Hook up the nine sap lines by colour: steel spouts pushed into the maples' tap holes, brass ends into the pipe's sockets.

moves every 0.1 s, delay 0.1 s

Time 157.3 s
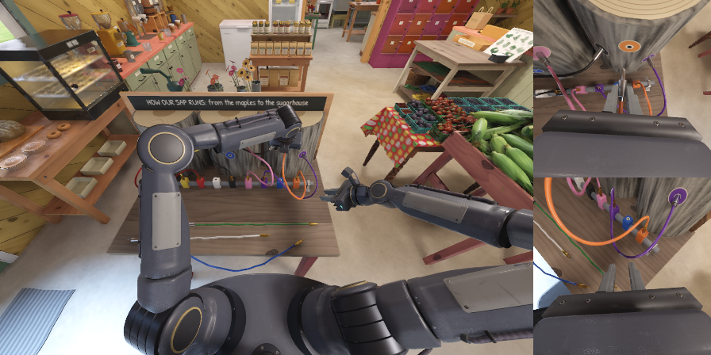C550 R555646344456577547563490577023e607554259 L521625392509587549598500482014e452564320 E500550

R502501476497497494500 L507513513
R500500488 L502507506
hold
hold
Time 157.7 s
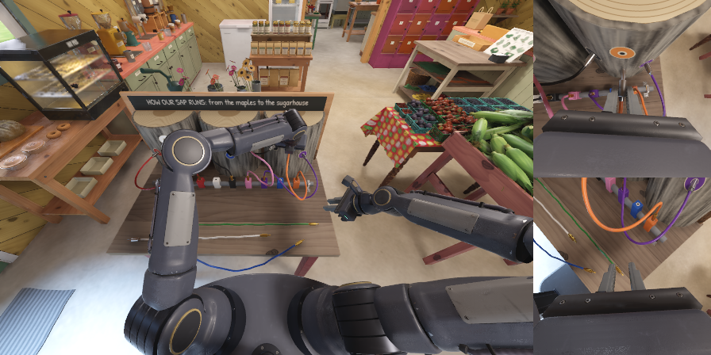C550 R556646338459580543560488579023e604551255 L524629396508587549598501482014e455567322 E500550

R499499499
hold
hold
L498499505
L497499511
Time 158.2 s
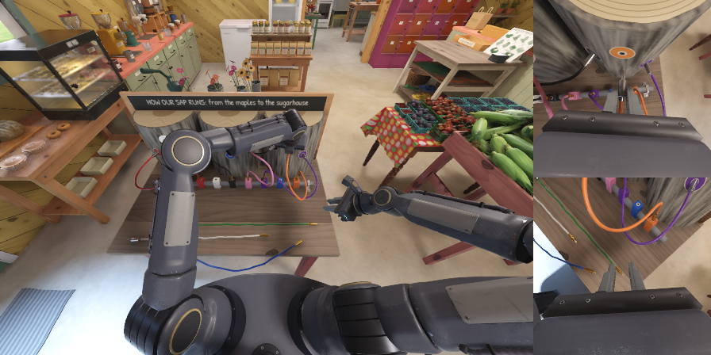C550 R556646338459580543560489579023e604551255 L524629396508587549598501482014e455567322 E500550

L498499513
L499499512
L500499511
L500499511
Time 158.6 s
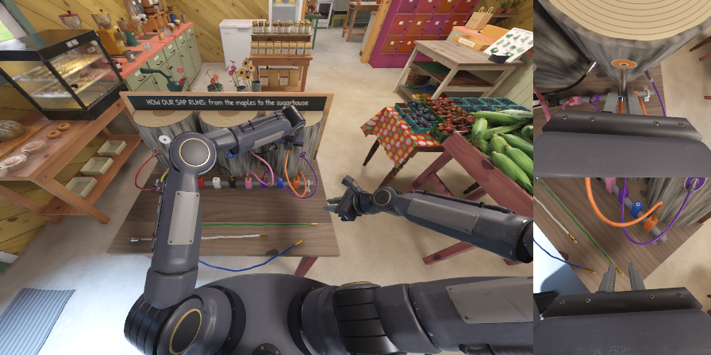C550 R556646338459580543560489579023e604551255 L523629401508587549598500482014e457570323 E500550

L501499511
L502499512
L501498514502499499500
L499498515503499499500
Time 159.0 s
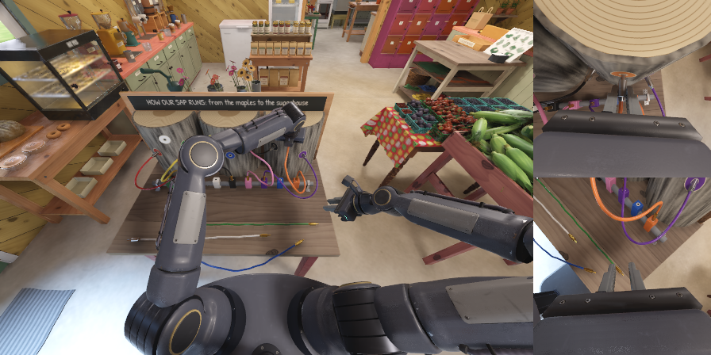C550 R556646338459580543560489579023e604551255 L524629407508587549598500482014e461574326 E500550

L498498516504499499500
L498498517504499499500
L497498515
L497498515505499499500
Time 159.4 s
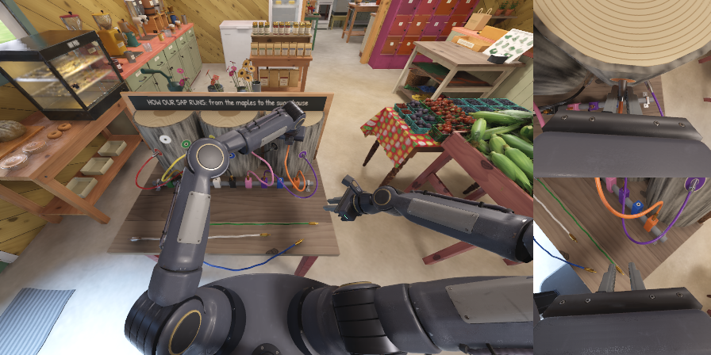C550 R556646339459580544560488579023e604551257 L525629410509587549598500482014e463576328 E500550

hold
hold
R500501501499500499500 L498498506502499499500
R499502501498500498500 L499499499500500500500e496500500
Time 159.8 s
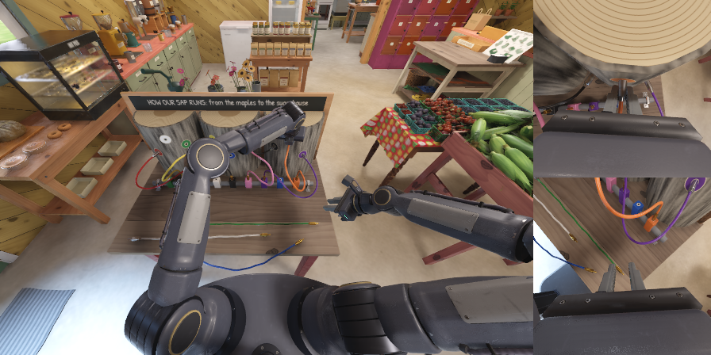C550 R556646339459580543560488579023e604551257 L525629410509586549598500482014e463576328 E500550

R498503500498499497500 L499499497
R498503498498498496500 L499499498500500500512
R498504497498498495500
R498505497498498495500 L499499499
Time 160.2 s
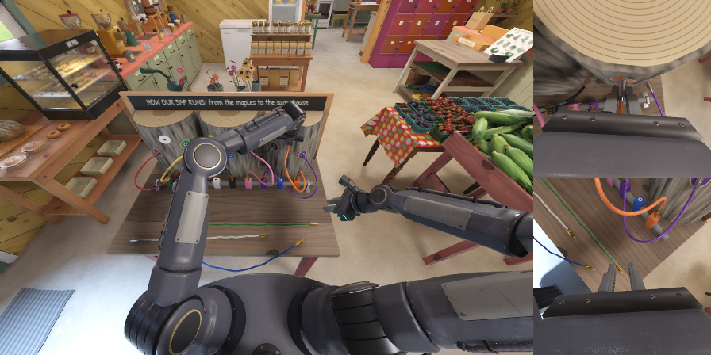C550 R556647338462583540558488580023e602549257 L525629408509587549598500482014e461575326 E500550

R498506497497498494500
R498506497496498493500 L499498499
R497507497496497492500 L499496497
R497507497496497492500 L499492495501500500509
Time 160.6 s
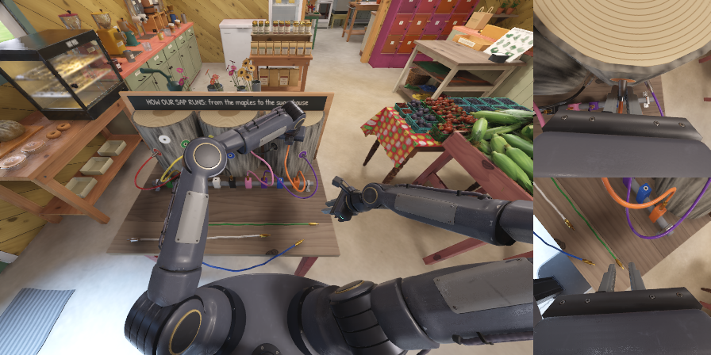C550 R555650337468588535555487583023e598547262 L525629408509587549598500482020e462576326 E500550

R498507496496497492500 L498487492
R498507497496497492500 L496482489
R498507497495497492500 L491475482500498500500
R498507497495497492500 L484471475500496500500
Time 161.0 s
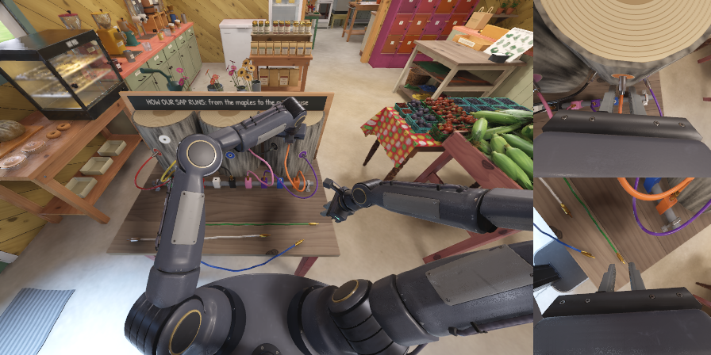C550 R554654336477593528549486586023e595546268 L524623405509586550598500482023e460572324 E500550

R497507496496497492500 L471475471500493499500
R497507496496497492500 L460483470500490499500
R497507497496497492500 L452491470500488499500e461474478
R498507497496497493500 L451497471500487499500e463478477
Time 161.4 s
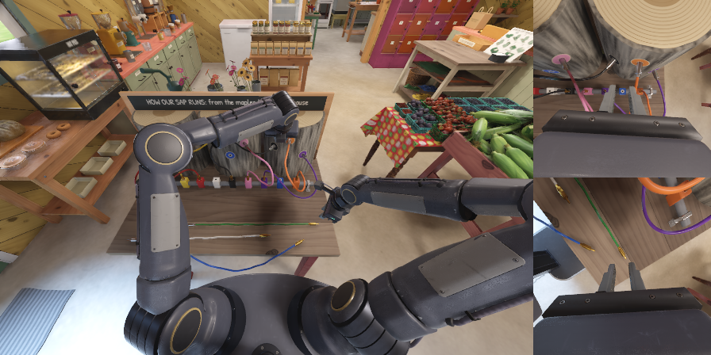C550 R554657335487597521544487589023e593546274 L511614393504586551600499494023e449560316 E500550

R498507497496496493500 L449500472500486499500e466480474
R499507497496496492500 L448500471500486499500
R498507497496496492500 L449500471500486499500
R498507497496496492500 L449499471499486500500
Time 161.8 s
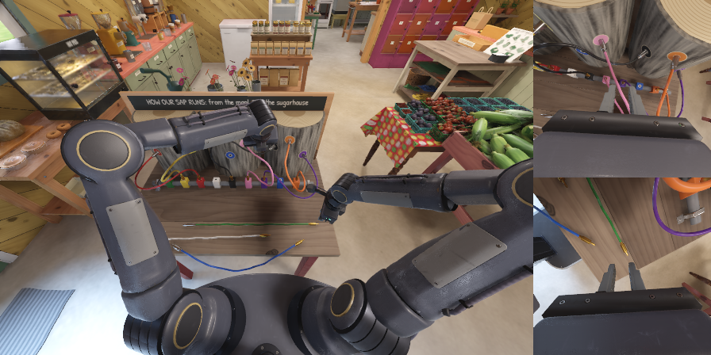C550 R553661334498599514537488592023e592549283 L488614380494585552599497516023e431548301 E500550

R499507497496496492500 L450500471499486500500
R499507497496497492500 L451501471500486499500
R499508497496496492500 L452504470500484499500
R499508497497496492500 L452508469499483500500
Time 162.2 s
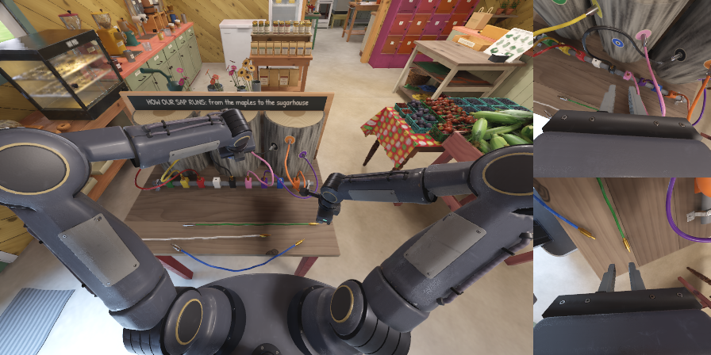C550 R553664333509599508530490595023e590552291 L467615368484586549593496536023e423542286 E500550

R499508498497496493500 L456512469499482500500
R499508498497496493500 L459515468499481499500
R500508498497495492500 L464518469499480499500
R500508497497495492500 L468520471499481500500
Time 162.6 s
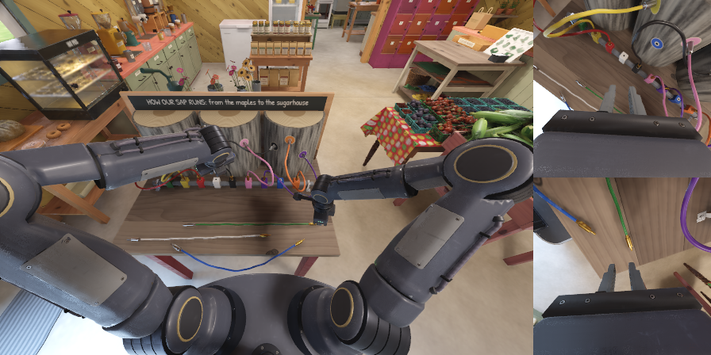C550 R553668333519598504523491597023e587555299 L450621356473586542580496560023e421539275 E500550

R499509497496495492500e493511520 L470522471499481500500
R499509498497496493500 L471522472499481499500
R500508498497495493500 L471523473498481500500
R500508498497495493500 L472524474498482500500
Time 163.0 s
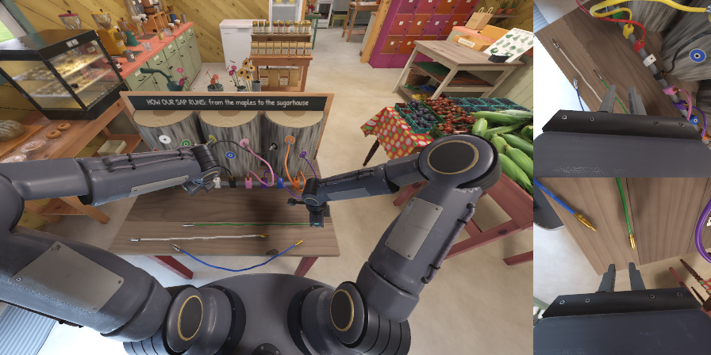C550 R553671332528596502517493598023e584558305 L439629345464587533563496578023e420538272 E500550

R500509498498495492500 L474529476499481500500e495504509
R500509498498496492500 L475533479499481500500
R500509498497495492500 L476539483499481500500
R500509498497495493500 L478543487499481501500
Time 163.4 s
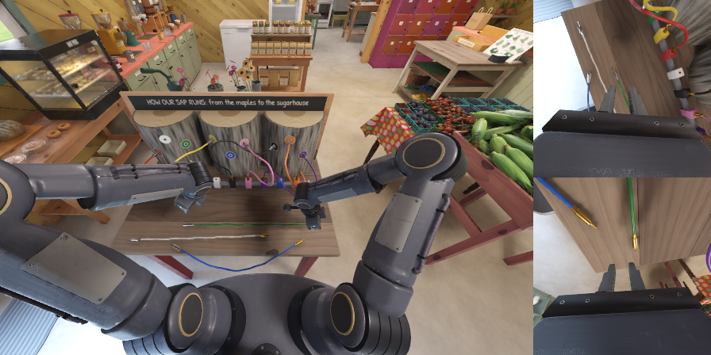C550 R553675332539592500509496600023e579562312 L428642336456588521539498592023e418540275 E500550

R500510501498495493500 L480547491499481501500
R500510505498496493500 L481549493499482501500
R500509510498497495500 L482551495500482501500
R500508513499498497500 L484550497500483501500e494534546
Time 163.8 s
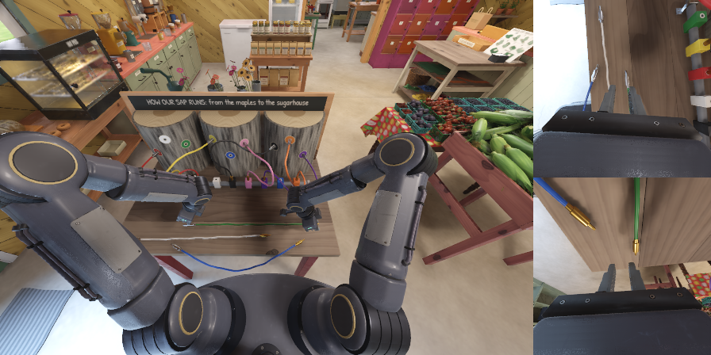C550 R553680333548588500502499600023e573567318 L419663333452587507513500599023e417547291 E500550

R501506513 L487545505500485501500e494536541
R500504511 L490538513500489501500
R500502508500500500500 L495523516500494500500
R500501505 L499511514
